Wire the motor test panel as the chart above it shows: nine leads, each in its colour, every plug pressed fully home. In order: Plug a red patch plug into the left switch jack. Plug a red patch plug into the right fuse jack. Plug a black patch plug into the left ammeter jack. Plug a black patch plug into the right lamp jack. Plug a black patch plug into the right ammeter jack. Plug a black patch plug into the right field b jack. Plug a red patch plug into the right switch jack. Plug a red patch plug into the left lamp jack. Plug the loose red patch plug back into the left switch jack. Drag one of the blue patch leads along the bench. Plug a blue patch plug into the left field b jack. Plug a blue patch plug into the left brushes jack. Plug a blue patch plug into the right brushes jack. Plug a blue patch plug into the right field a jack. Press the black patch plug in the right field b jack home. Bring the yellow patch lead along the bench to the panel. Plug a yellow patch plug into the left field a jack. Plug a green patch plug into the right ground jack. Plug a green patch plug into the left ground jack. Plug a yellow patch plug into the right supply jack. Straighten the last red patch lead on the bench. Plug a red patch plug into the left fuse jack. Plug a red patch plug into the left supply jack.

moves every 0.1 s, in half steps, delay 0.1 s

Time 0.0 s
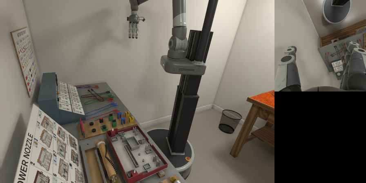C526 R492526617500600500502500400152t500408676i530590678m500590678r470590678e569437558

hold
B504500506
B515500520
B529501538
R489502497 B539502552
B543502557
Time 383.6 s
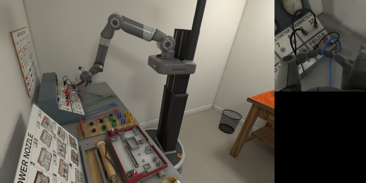C526 R372633543427568496518525595016t500479658i530625657m500518660r470625656e464498527

hold
hold
hold
hold
Rt500504500m500496500
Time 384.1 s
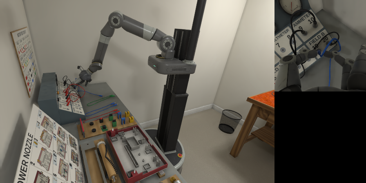C526 R372633543430571495519525595016t500479658i530625657m500518660r470625657e464497529

Rt500505500m500495500
Rm500495500
Rt500504500m500495500
Rt500504500m500495500
Rt500501500m500495500
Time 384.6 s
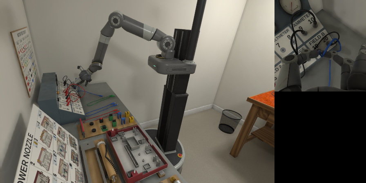C526 R372633543430571495518525595006t500484658i530625657m500513660r470625657e464497529

R501500502t500502498m500495497r500499501
Rt500510494i500497503m500484490r500494505
Rt500517489i500493506m500475482r500493506
R500500500t500519488i500492506m500472480r500493506
Ri500492506r500492506
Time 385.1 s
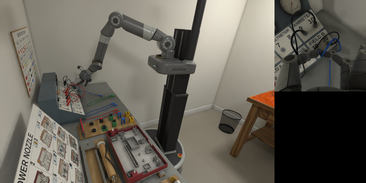C526 R372633543430571495518525595004t500484658i530622659m500511660r470621660e464497529

Ri500492506r500492506
Rt500519487i500492505m500471479r500492506
R497506499i500492505r500492505
R495510498i500492505r500492505
R494516496i500492505r500493505
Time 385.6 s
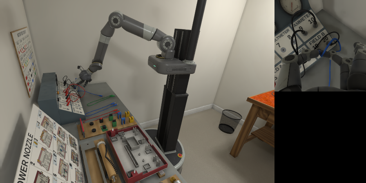C526 R372633543430571495518525595004t500484659i530609669m500511661r470610669e464497529

R491522496502500499500i500492505r500492504
R490524494i500492504r500495503
R488524495r500500499
Rt500519488i500496502r500498500
Ri500496501r500498501
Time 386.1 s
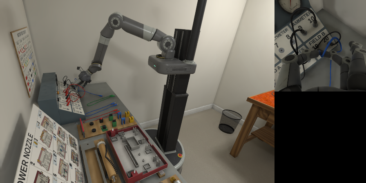C526 R371634543429571495518525595004t500485658i530598675m500512661r470601674e464499529

R494518496i500497501r500495502
R494518496r500495502
hold
hold
hold
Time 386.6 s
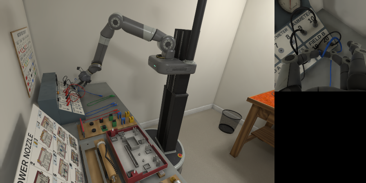C526 R371635543429571495518525595003t500485658i530594676m500511660r470595676e464499529

hold
hold
hold
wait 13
R500506500t500515491i500503499m500475483r500503499
R504500503t500506495i500513493m500488491r500513493
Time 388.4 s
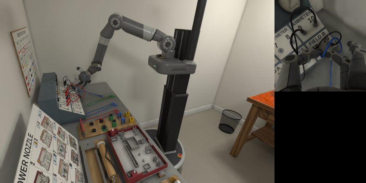C526 R371635543430571495518524595002t500486657i530594676m500511660r470595676e463499528

R505496502t500496500i500524485m500503498r500519489
R507494501t500492501m500510500r500522486
R516490501t500491501i500515490m500511500r500520486
R528486502t500493501i500508494
R537482501t500497500i500506496m500503500e512474492
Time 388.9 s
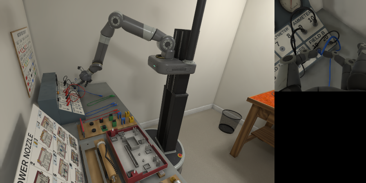C526 R374633543430571496519524595017t500479658i530619661m500519660r470621660e464497529

R543480505i500505496e514470493
R551478508m500499500e515466499
R556476512e516464505
R557476518i500502498e517464511
R556472521e520462512
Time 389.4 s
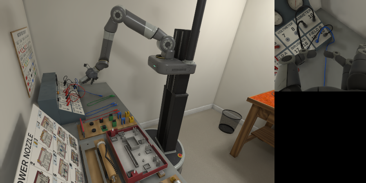C526 R388627545430571496519524595020t500477658i530622660m500520660r470624657e468488528

R552456514502502495500i500504496e531446500
R547442505505504488500
R538442496511508481500
R530452489515510472500
R526462485515512468500i500503497
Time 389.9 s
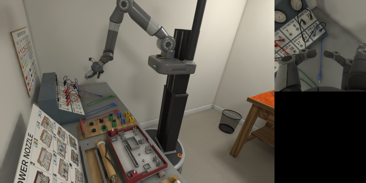C526 R401614548437578503525517595020t500477658i530622659m500520660r470624657e478472526

R526472485513512469500
R528482484512512467500i500503497
R528490484510512466500
R526498485507510465500
R525506487502510465500
